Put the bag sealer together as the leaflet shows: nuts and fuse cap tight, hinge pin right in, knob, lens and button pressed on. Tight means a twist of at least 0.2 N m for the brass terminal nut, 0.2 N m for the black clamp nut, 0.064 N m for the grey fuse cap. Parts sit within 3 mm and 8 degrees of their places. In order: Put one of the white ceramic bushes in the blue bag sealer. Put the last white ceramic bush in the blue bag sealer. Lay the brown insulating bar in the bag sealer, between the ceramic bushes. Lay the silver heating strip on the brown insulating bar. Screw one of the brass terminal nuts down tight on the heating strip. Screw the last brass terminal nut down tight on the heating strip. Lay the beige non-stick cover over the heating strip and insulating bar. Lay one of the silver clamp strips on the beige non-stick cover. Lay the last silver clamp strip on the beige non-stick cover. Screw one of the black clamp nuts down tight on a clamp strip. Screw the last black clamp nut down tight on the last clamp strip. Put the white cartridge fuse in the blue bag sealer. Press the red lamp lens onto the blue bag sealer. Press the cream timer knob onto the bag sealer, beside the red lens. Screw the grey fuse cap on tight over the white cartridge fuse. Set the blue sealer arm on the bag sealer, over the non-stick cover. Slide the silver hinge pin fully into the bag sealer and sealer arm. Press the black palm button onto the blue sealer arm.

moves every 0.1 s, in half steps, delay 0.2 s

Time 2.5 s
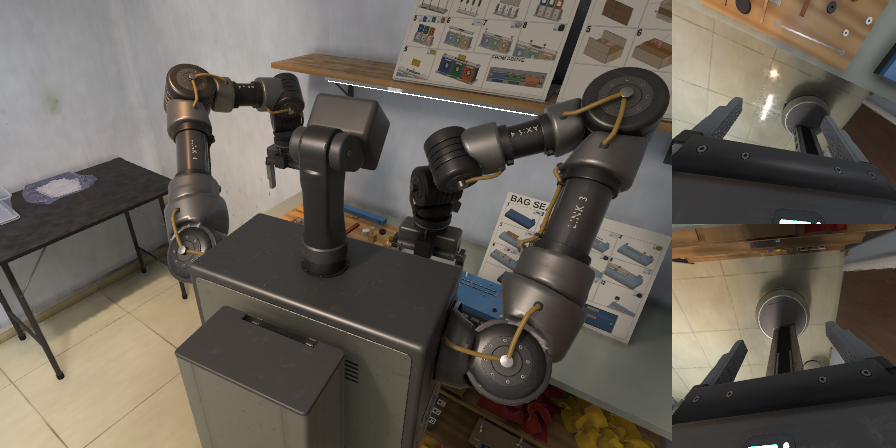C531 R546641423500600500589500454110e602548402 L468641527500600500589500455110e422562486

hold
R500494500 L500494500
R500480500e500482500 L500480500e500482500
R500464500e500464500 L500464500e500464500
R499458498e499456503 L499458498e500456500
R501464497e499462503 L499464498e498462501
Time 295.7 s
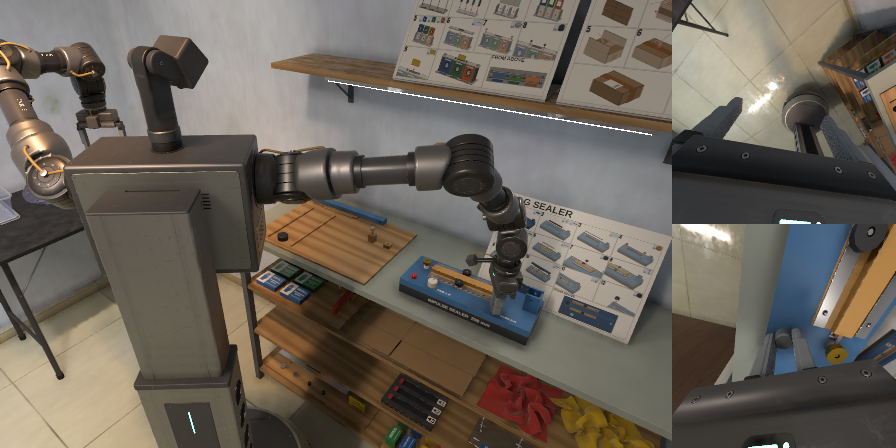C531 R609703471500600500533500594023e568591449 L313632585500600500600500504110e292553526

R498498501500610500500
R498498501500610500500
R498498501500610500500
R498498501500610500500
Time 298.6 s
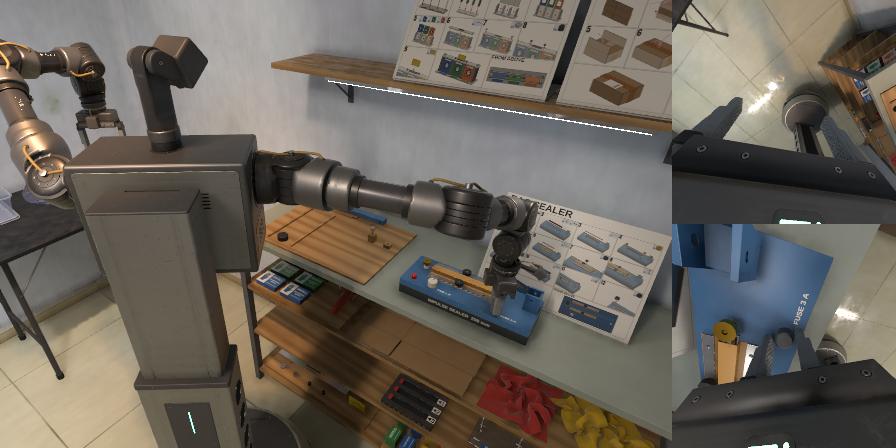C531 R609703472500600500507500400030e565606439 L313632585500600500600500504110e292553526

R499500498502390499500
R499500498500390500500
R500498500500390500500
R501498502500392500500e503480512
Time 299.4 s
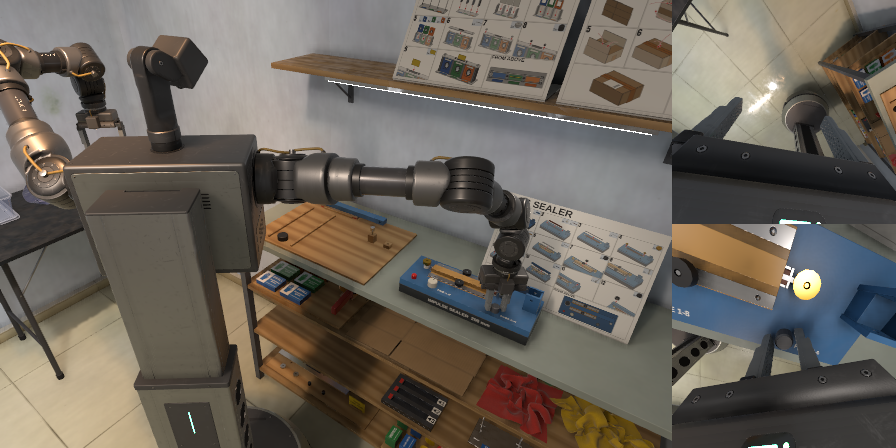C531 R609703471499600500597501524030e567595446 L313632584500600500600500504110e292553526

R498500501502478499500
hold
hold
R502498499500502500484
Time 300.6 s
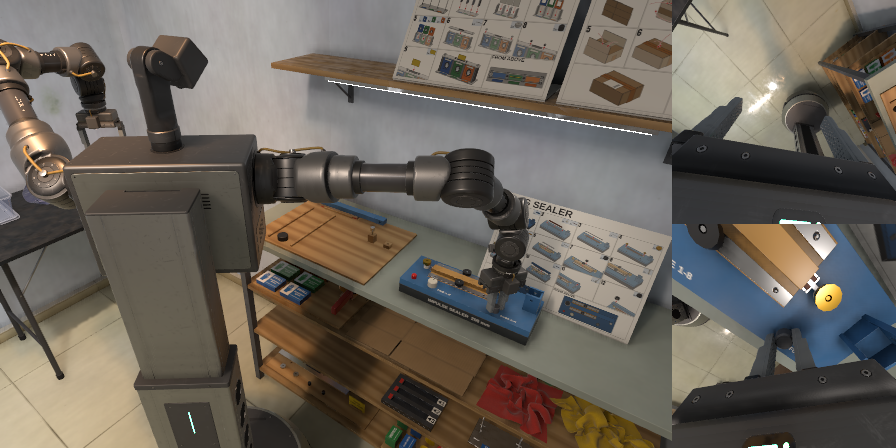C531 R609703472500600500600500509023e567595445 L313632585500600500600500504110e292553526

R500500500500612500500e496532481
R500500500500610500500
R500500500500610500500
R498500501500604500500
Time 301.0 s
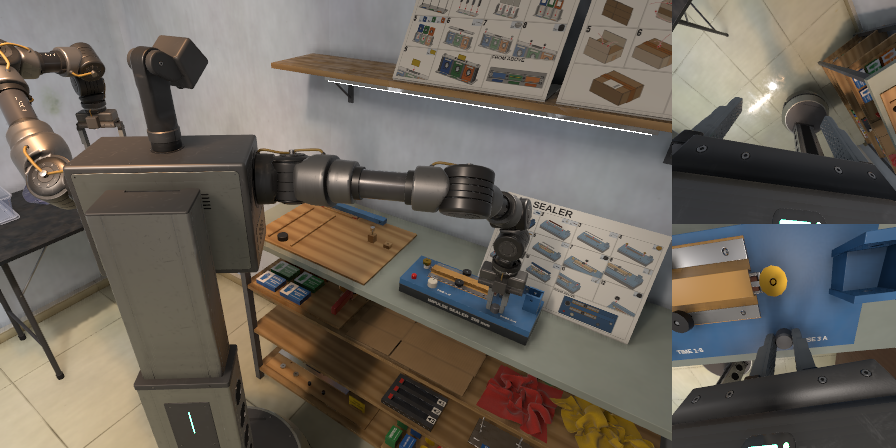C531 R609703472500600500575500434023e566601441 L313632584500600500600500504110e292553526

R498500501500566500500
hold
hold
R500500500500502500500
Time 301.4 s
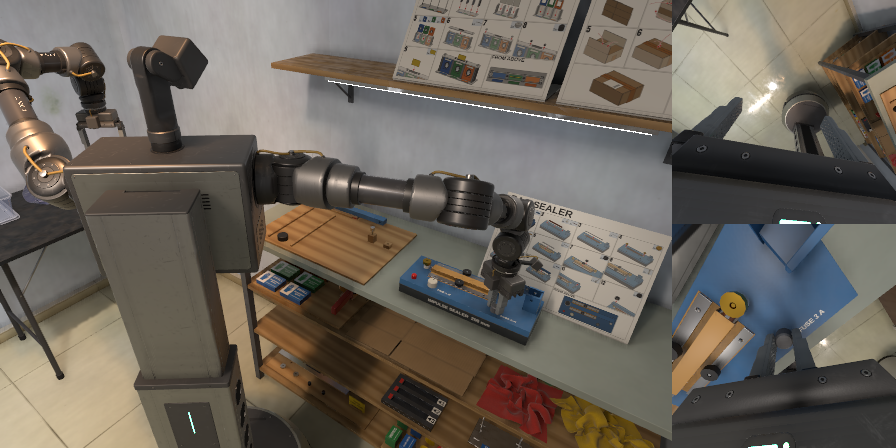C531 R609703471500600500535500406023e566604440 L313632584500600500600500504110e293553526

hold
hold
R498500501500500500510
R498498501
R498490501
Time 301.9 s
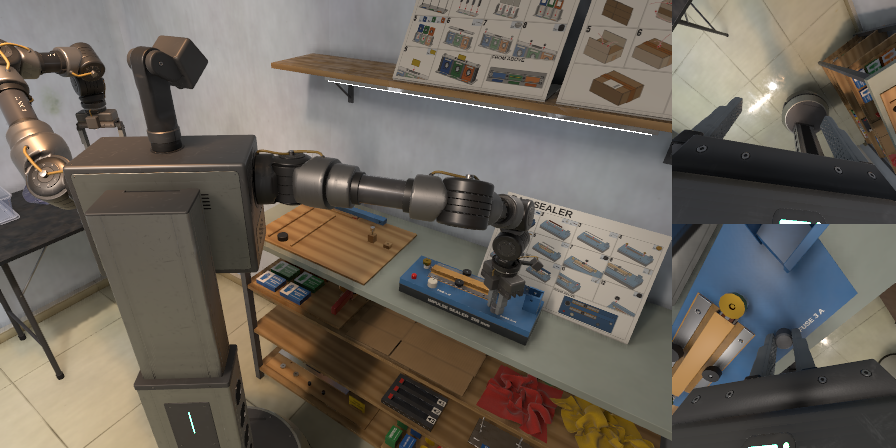C531 R609703471500600500534500406023e566604440 L313632584500600500600500504110e292553526

R500478500
R500460500
R499446498
R499444498
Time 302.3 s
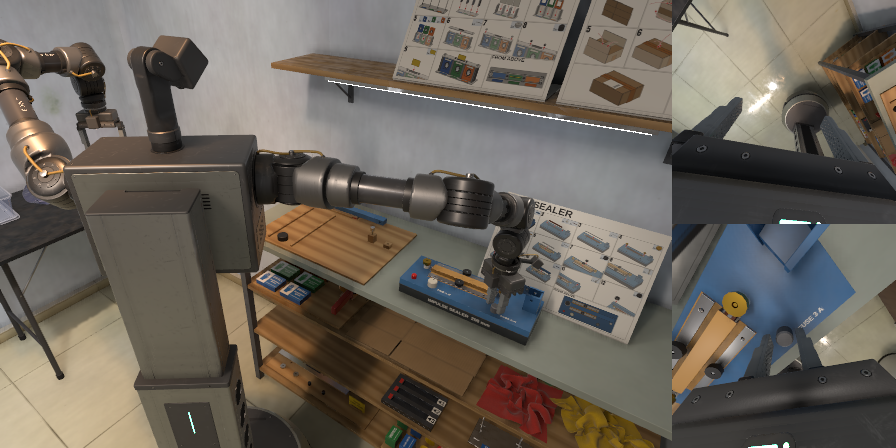C531 R609700472500600500534500406033e565602439 L313632585500600500600500504110e292553526

R500452500
R500468500e498476501
R500482500e498480501
R500492500e500488504
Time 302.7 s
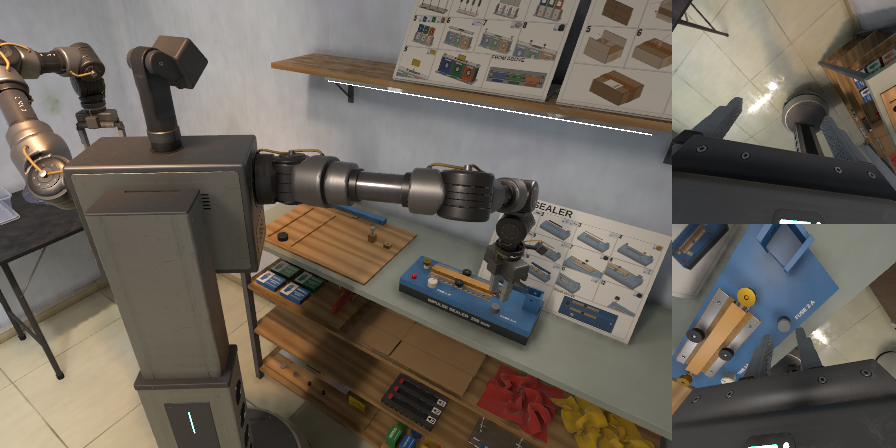C531 R609689472501600500534500406033e564596437 L313632584500600500600500504110e292553526

hold
hold
hold
B498500505
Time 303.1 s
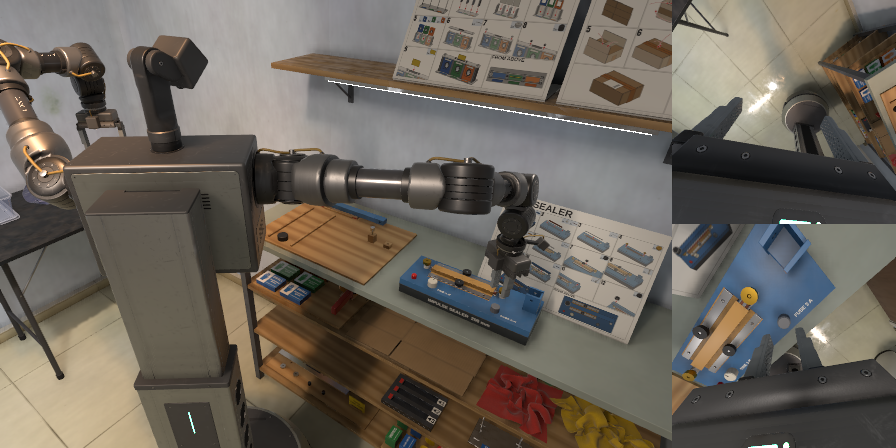C531 R609687471500600500534500406033e564594437 L313632585500600500600500504110e292553526

B492500519
R498498501 L498500497 B485499536
R497496499 B480499547
R498496496 L494498492 B480499545
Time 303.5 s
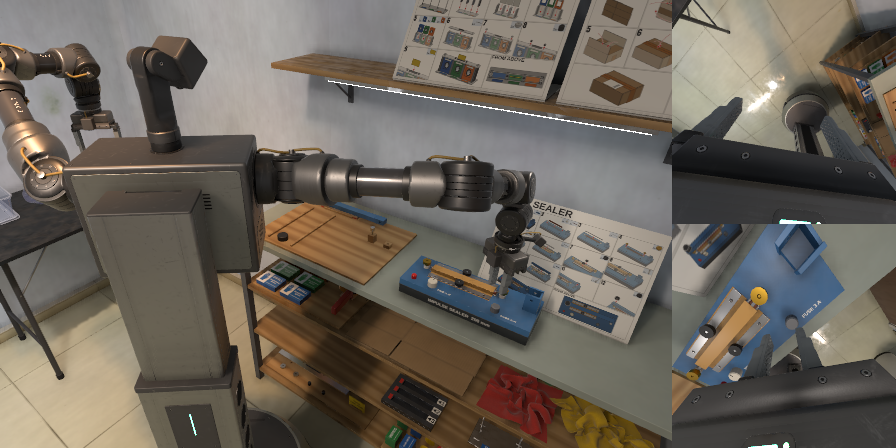C531 R608688480500600500539500408033e565594443 L306632576500600500600500509110e289553516

B485500533
B493500516
R503504503 L506500510
L506502510
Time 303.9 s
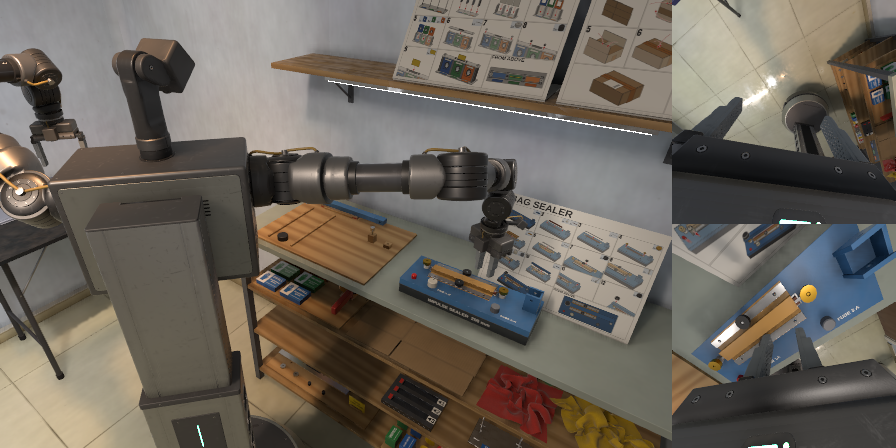C531 R605687492501600500548500412033e566594452 L294632556500600501598499519110e283553496

hold
hold
hold
hold
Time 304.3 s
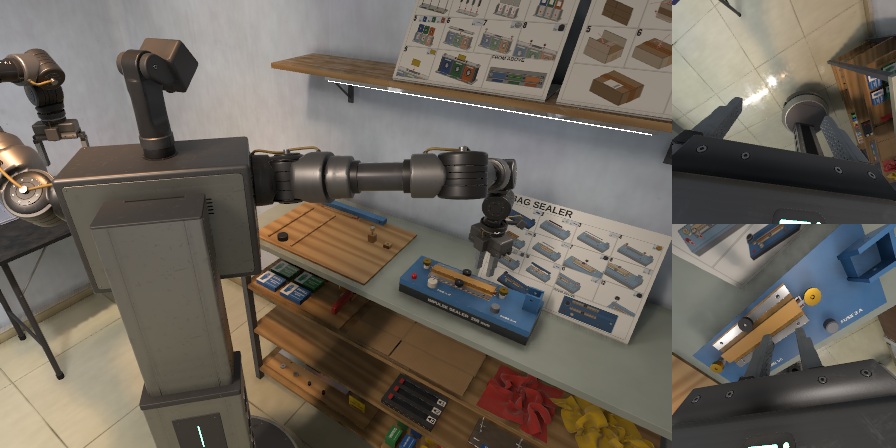C531 R605687493500600500548500412033e566594452 L295632558500600500598500519110e284553497

hold
hold
hold
hold
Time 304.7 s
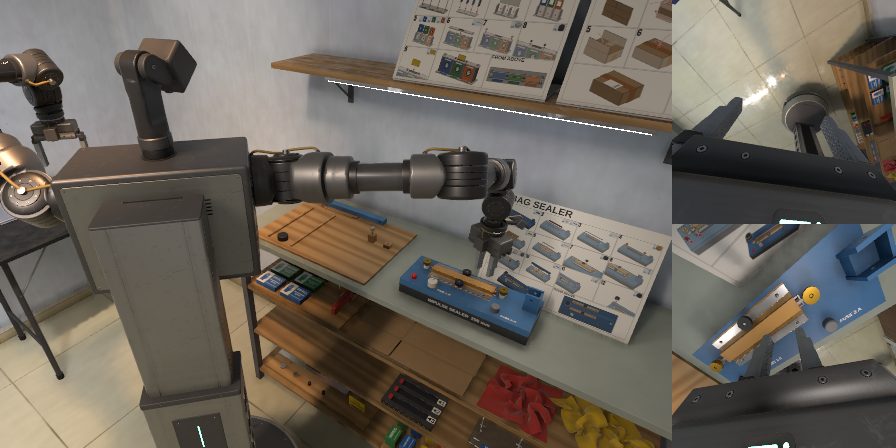C531 R605687493500600500548500412033e566594452 L295632558500600500598500519110e284553497

R494500507500494500508
R487502522500488500500
R477504544500478500500
R469506558500470500500
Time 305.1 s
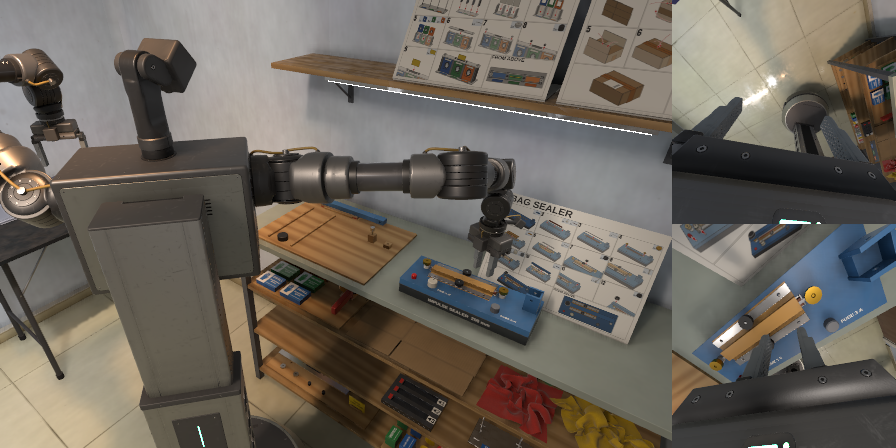C531 R604687495500600500552500415041e566594453 L295632557500600500598500519110e284553497

R464506566500466500500
R461506570500464500500
R459506570500462500500
R459508570500462500500
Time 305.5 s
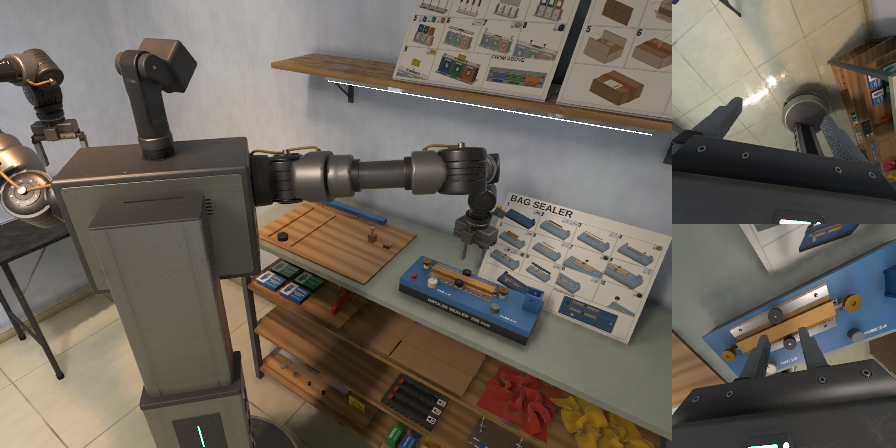C531 R596689509500600500571500430041e568595461 L295632558500600500598500519110e284553497

R460508572500462500500
R460508572500462500500
R459506570500462500500
R459506570500462500500
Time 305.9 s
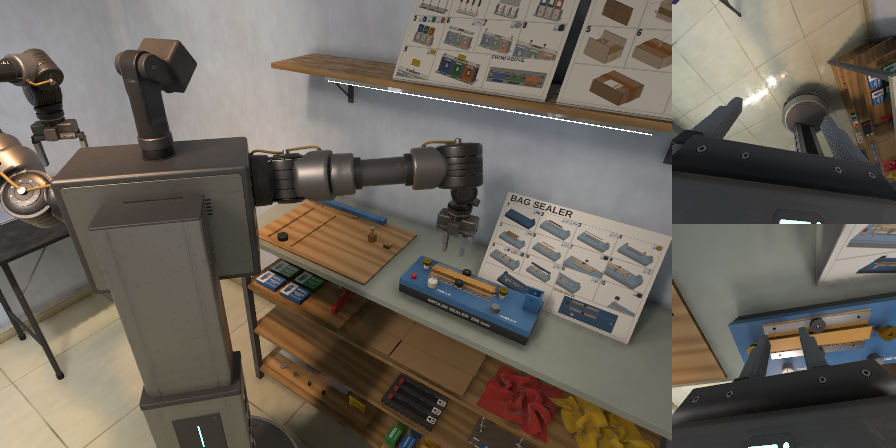C531 R588690524501600500588500453041e569597471 L295632558500600500598500519110e284553497

R459508570500462500500
R461508570500464500500
R462508571500464500500
R462506571500462500500
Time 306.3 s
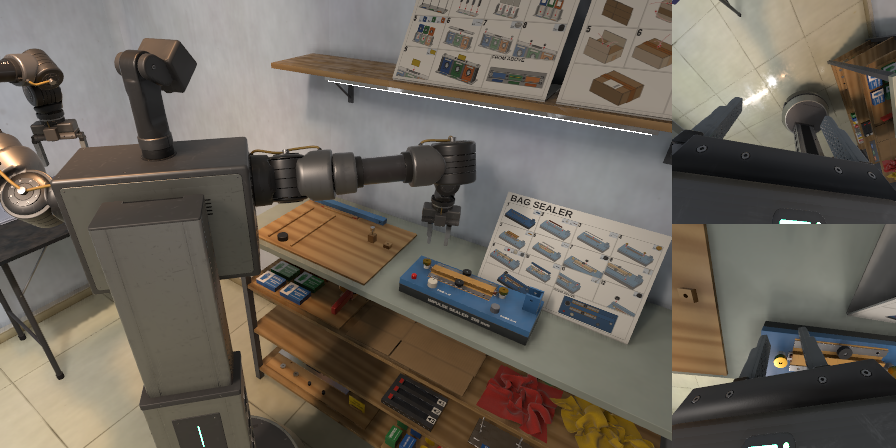C531 R579692539500600500598500479041e569601484 L295632557500600500598500519110e284553497

R459506570500462500500
R459506570500462500500
R460506572500462500500
R460508572500462500500
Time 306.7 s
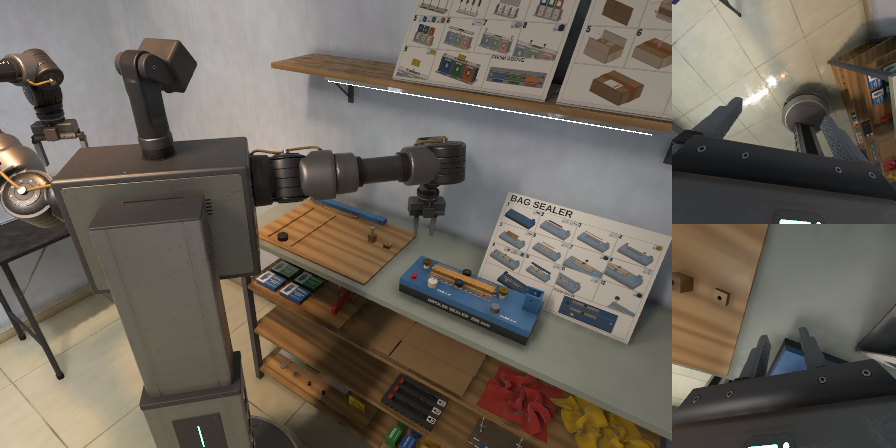C531 R571694554500600500600500508041e566606497 L295632558500600500598500519110e284553497

R460508572500464500500
R461508570500464500500
R461506570500462500500e469514567
R459506570500462500500e464508571
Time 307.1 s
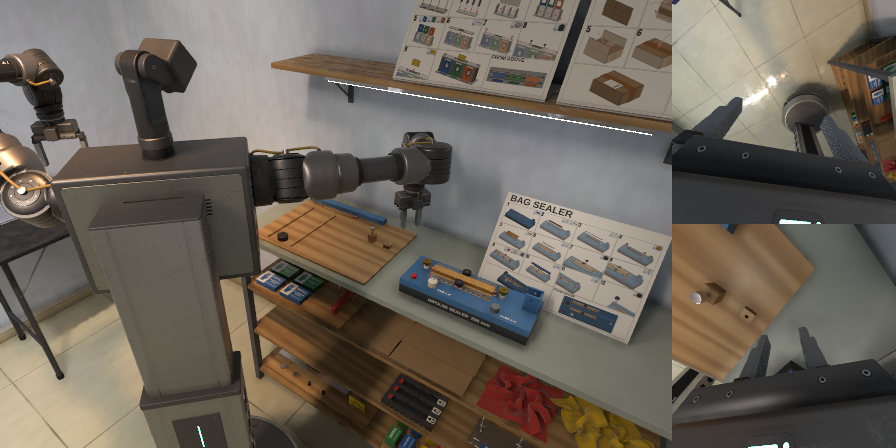C531 R562695570500600500594500535041e561612512 L295632558500600500598500519110e284553497

R460506572502462499500e462500571
R459508570502462499500e459498568
R461506570502464499500e455490570
R461508570500464500500e445488572
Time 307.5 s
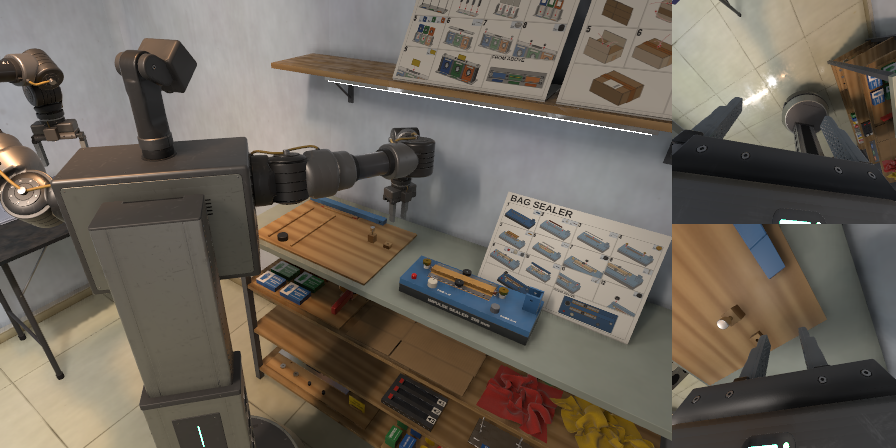C531 R554697585499600500580500560041e553613527 L295632558500600500598500519110e284553497

R466506561500468500500e447490560
R472504548501474497500e458490551
R483502533501482497500e469490534
R490500519500490500500
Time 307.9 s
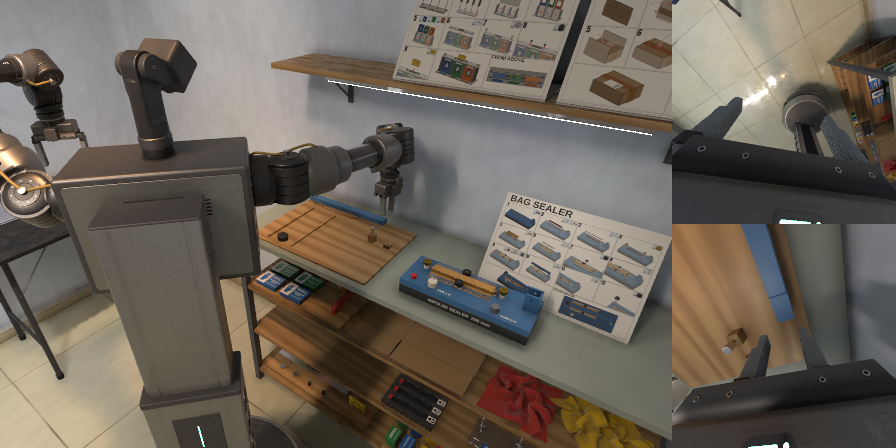C531 R546698598500600500563500577041e542611541 L295632558500600500598500519110e284553497

R497500508
hold
hold
hold
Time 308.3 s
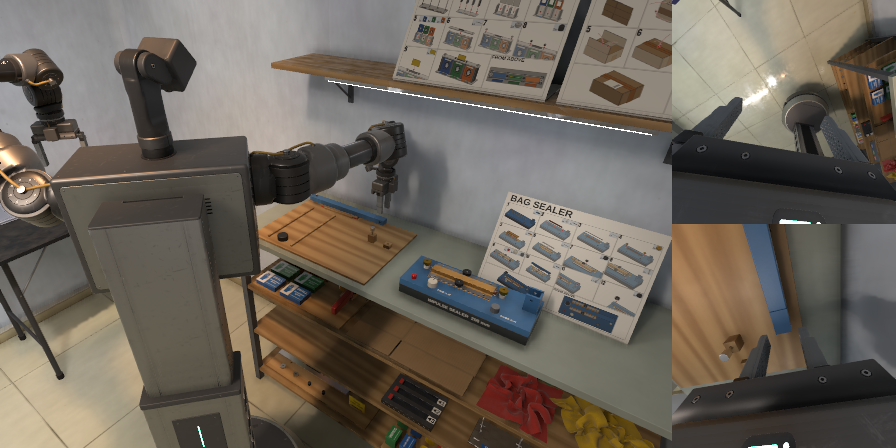C531 R545698601500600500560500580041e539610544 L295632558500600500598500519110e284553497

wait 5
R488502507
R473504518
R451508535500498500500
R434510546
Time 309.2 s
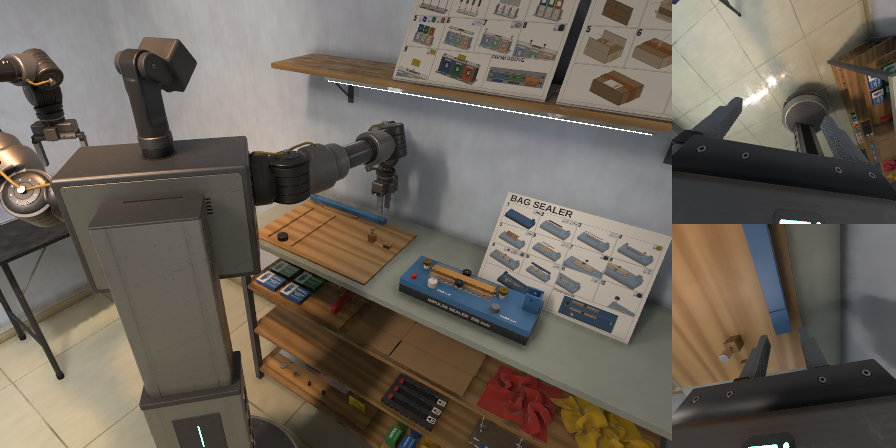C531 R544699602500600500560500580041e537611546 L295632557500600500598500519110e284553497

R428510551
R427510549
R427514549502500499500
R433518547
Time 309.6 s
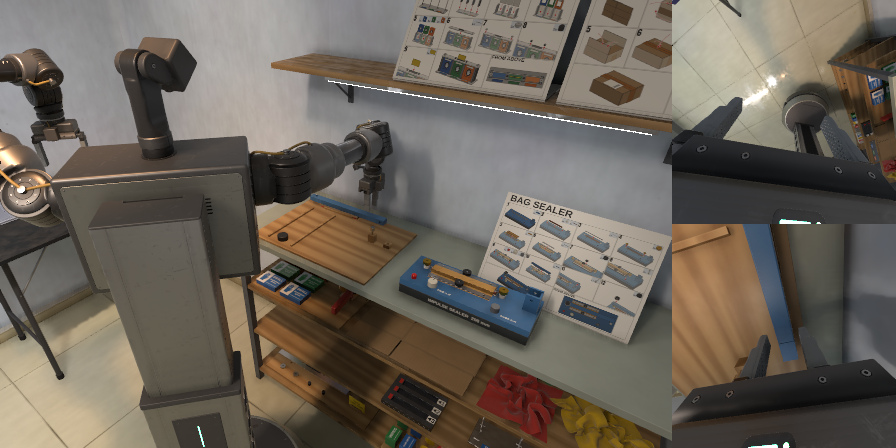C531 R528701613500600499559501581041e523613556 L295632558500600500598500519110e284553497

R453530532
R477542518e447532519
R492538507
R499526503
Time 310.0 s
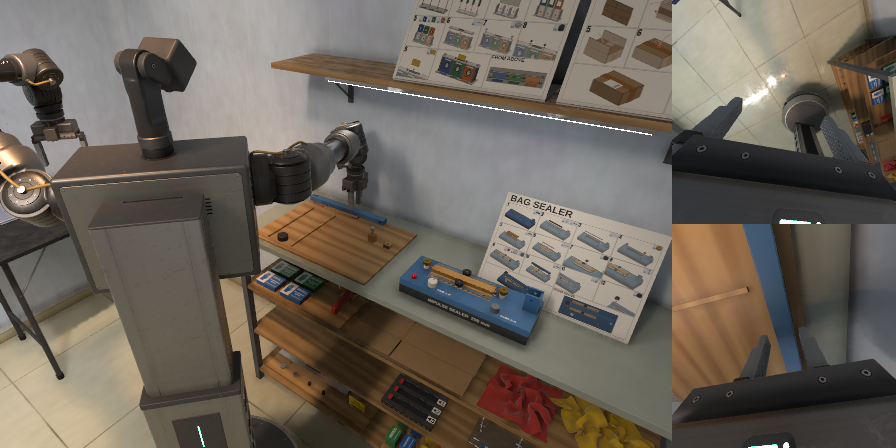C531 R518706620500600500559500580041e508619562 L295632558500600500598500519110e284553497

R502512499
R502504499
hold
hold
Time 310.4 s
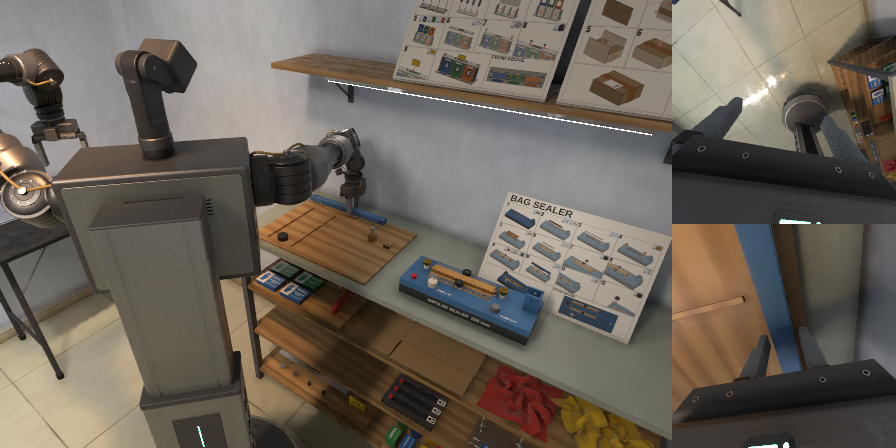C531 R518711620500600500559500580041e505622563 L295632558500600500598500519110e284553497

R500500500500500500478
hold
hold
hold
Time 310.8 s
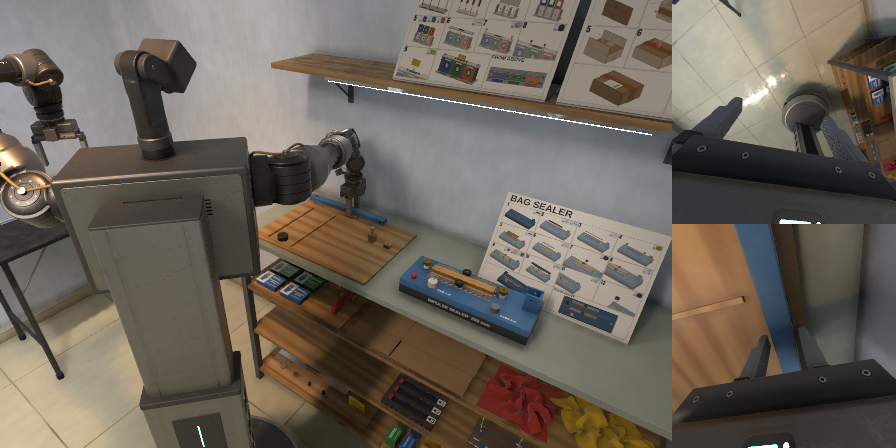C531 R518711620500600500559500580041e505622563 L295632558500600500598500519110e284553497

hold
hold
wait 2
R500488500
R501474497
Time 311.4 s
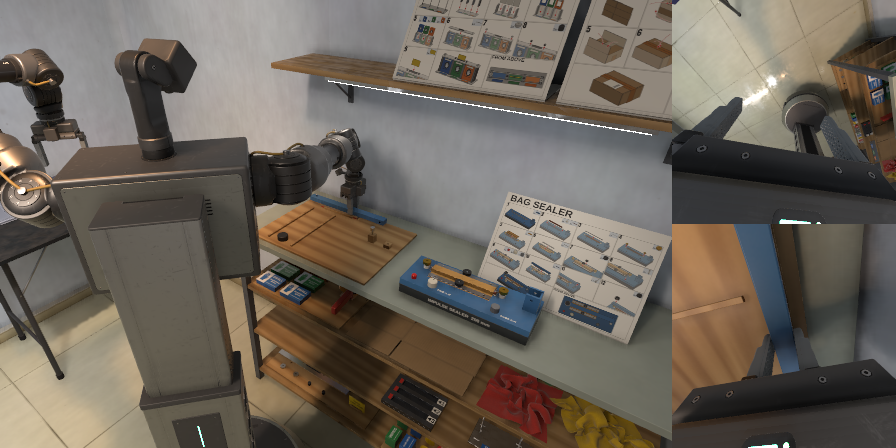C531 R518711620500600500559500580028e505622563 L295632558500600500598500519110e284553497

R506464489
R518458475501500502500
R538462450
R554470424e625464430
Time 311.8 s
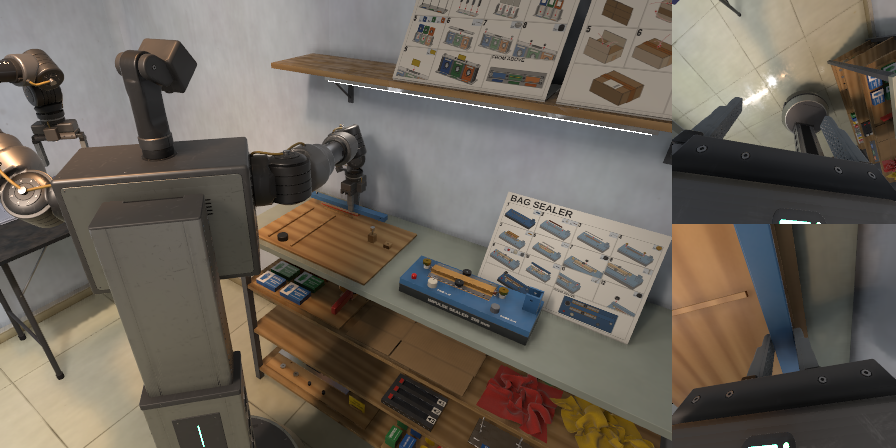C531 R519705618501600500559500581028e514616560 L295632558500600500598500519110e284553497

R564476412e621466421
R565478409
R564478407
R561478411
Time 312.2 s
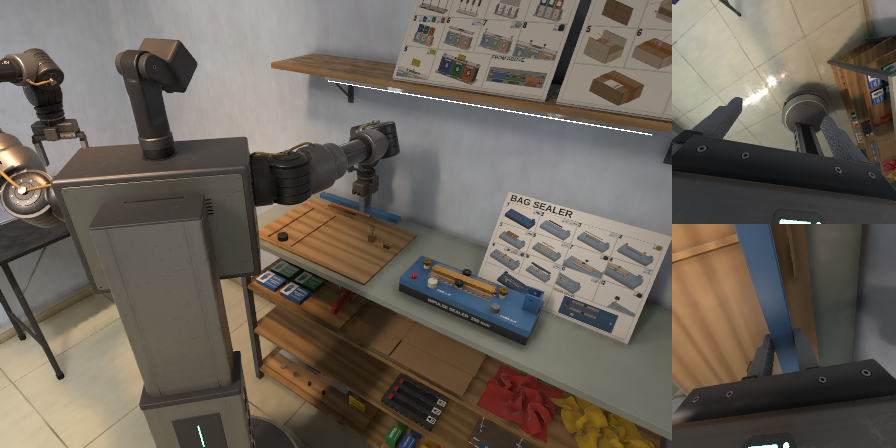C531 R532700601500600500559500581028e539610544 L295632558500600500598500519110e284553497

R561478411
R564478412
R564476412
R564478412
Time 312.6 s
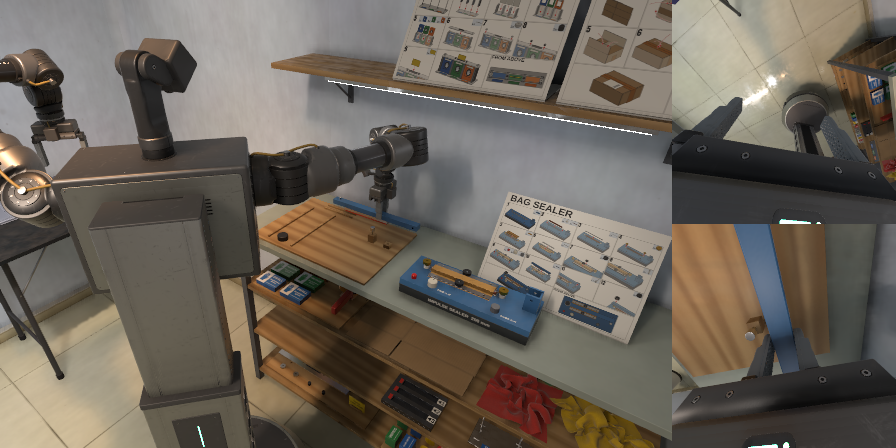C531 R545696582500600500559500581028e555608525 L295632558500600500598500519110e284553497

R563482410
R563484410
R564486412
R564488412
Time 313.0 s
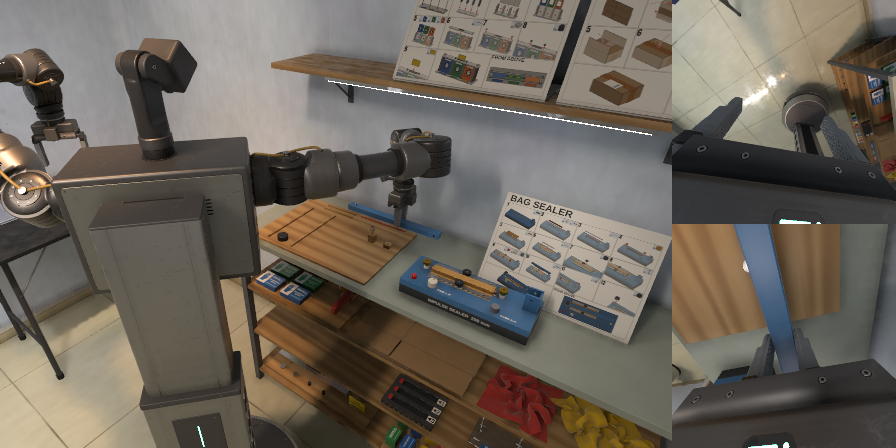C531 R561692560500600500559500581028e564607505 L295632558500600500598500519110e284553497

R563490410
R563492410
R563492410e509480415
R563490410e503462423 Le500498500
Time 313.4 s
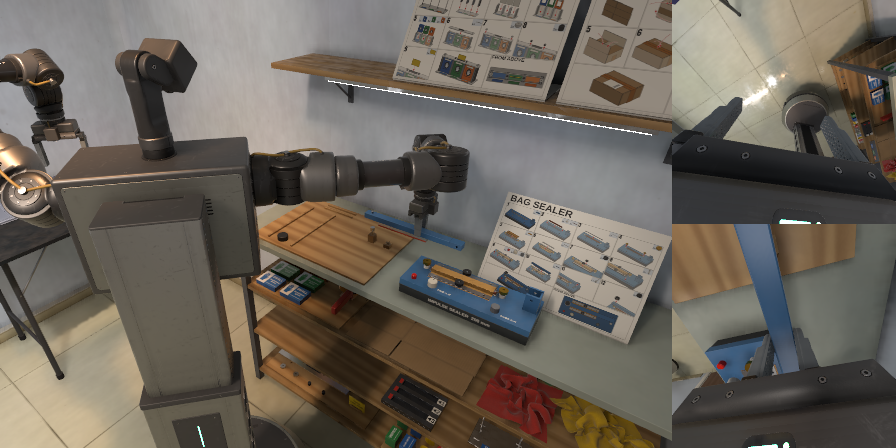C531 R573690543500600500559500581028e569607485 L295632558500600500598500519110e284553497

R565488409e499446429
R565488409e495444435
R564486412
R565488411
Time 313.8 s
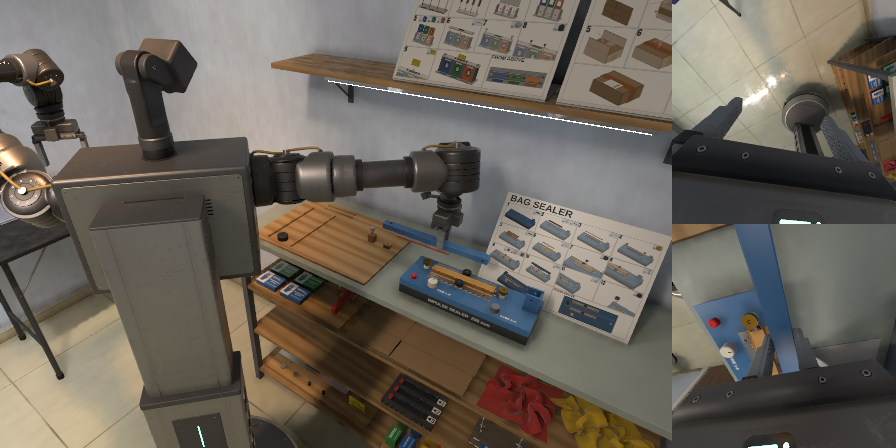C531 R587689524500600500559500581028e569597470 L295632558500600500598500519110e284553497

R564492412
R562494412
R554500424
R542506440
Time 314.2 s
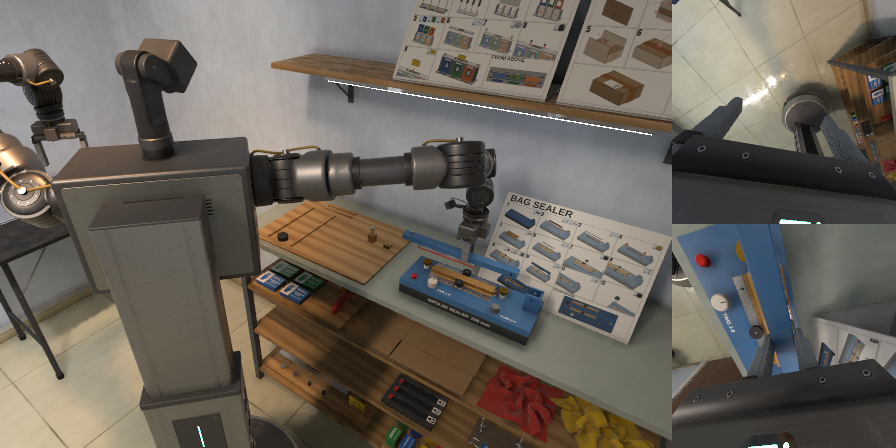C531 R601687505499600500559500581028e567592460 L295632558500600500598500519110e284553497

R528508458
R517504474
R508500488
hold
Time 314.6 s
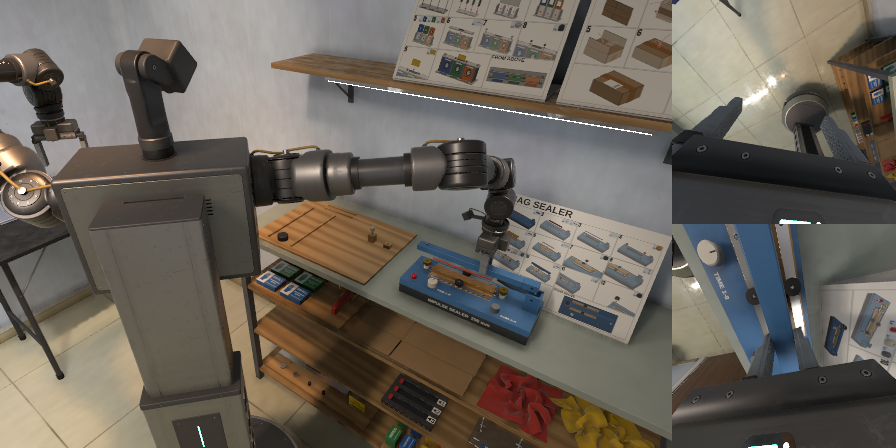C531 R608689495500600500559500581028e567592458 L295632558500600500598500519110e284553497

hold
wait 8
R496496500
hold
hold
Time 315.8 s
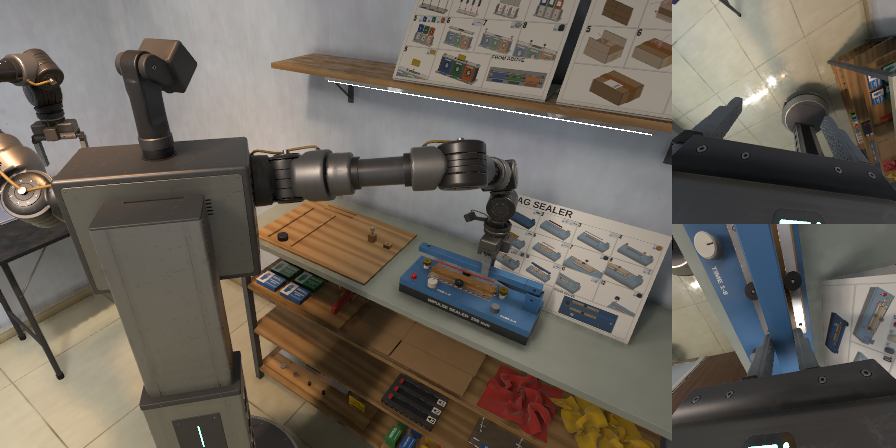C531 R608689495500600500559500581028e567592458 L295632558500600500598500519110e284553497

hold
R498498501510500494500
R496496501521500487500
R494494500524500484500e480512419
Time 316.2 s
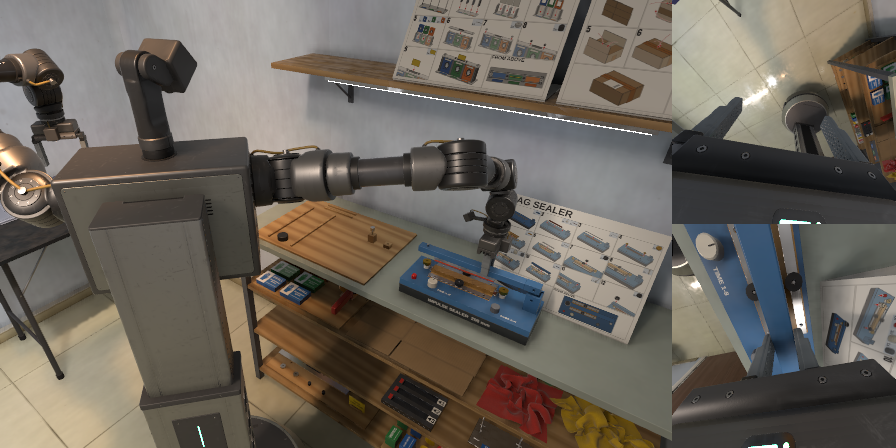C531 R608689495501600501559499581028e566592455 L295632558500600500598500519110e284553497

R493494499522500485500
R496496500514500492500
R499498503506500498500
R500504504
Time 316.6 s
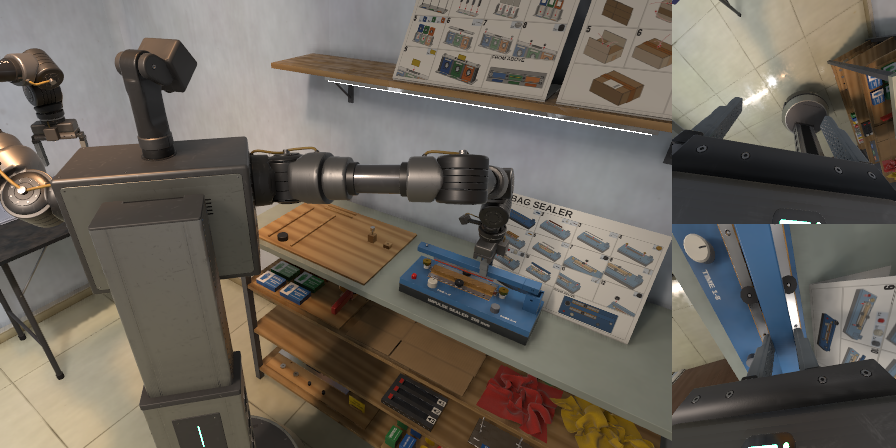C531 R607689495512598516558480579028e562594441 L295632557500600500598500519110e284553497

R498510501
R496506495
R494500490501500502500
R494498491492500507500
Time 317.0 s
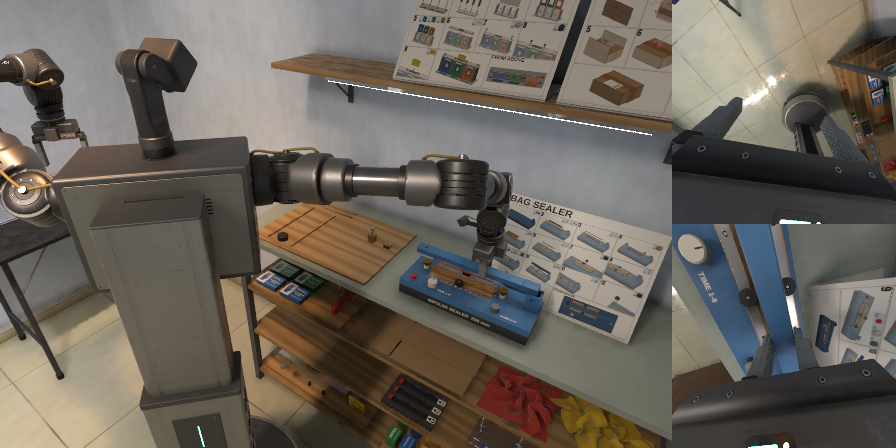C531 R607690495512598517558479579028e562595441 L295632558500600500598500519110e284553497

R496502495482500514500
R499504498477502518500
R500504500478502515500
R501506502487502510500
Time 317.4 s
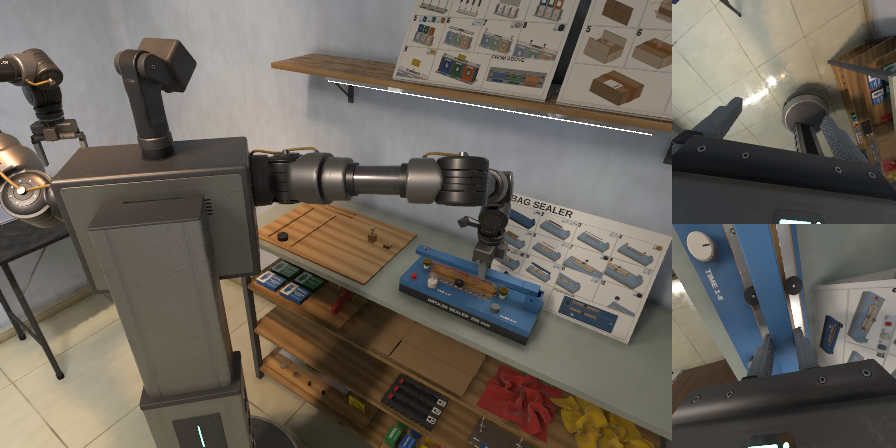C531 R606691494506599509558490581028e565593450 L295632557500600500598500519110e284553497

R501510502
R500512500
R500514500
R500512500
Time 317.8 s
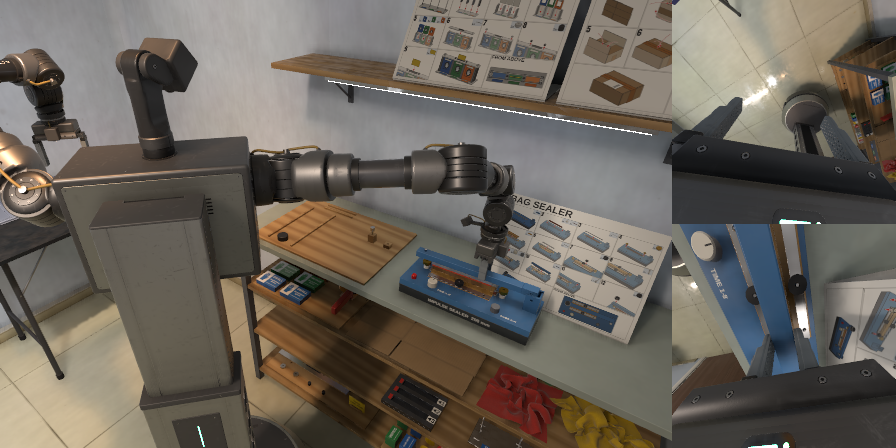C531 R607693494500600500559500581028e567594457 L295632558500600500598500519110e284553497

R502506499
R504502498
R505500496
R503498497499502498500
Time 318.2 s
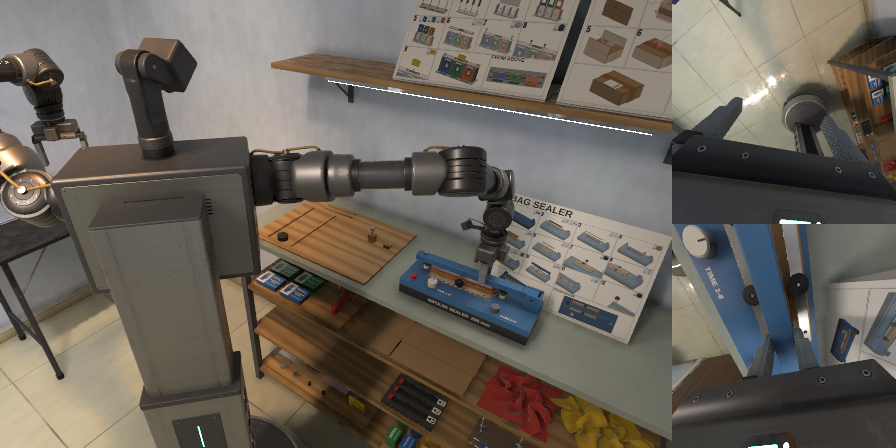C531 R607696494499600501559500581028e567595458 L295632558500600500598500519110e284553497

hold
hold
R502500499499500498520
hold
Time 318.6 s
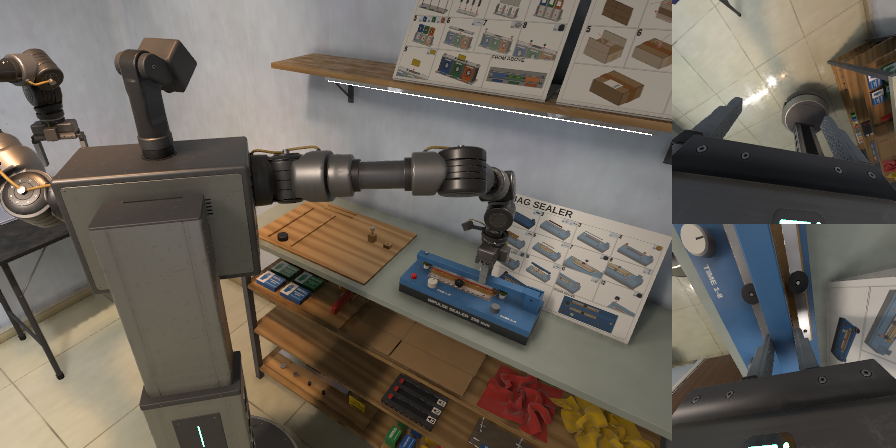C531 R607696494499600501559500581028e567595458 L295632557500600500598500519110e284553497

R500500500
hold
R500498500
R498484501
